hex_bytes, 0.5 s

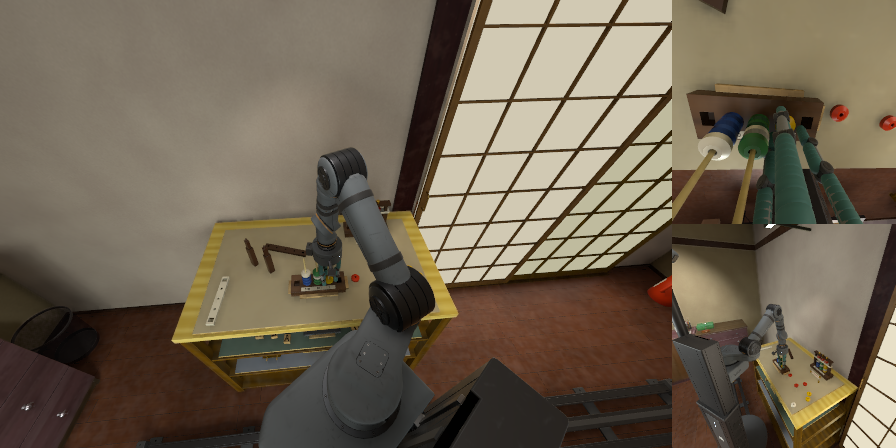R -28 806 528, 1 100 0, 60 0 80, 40. Base. Camera 866, 0 70 71, 100 0 0

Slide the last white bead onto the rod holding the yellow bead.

7F980731B800800800B05800800800
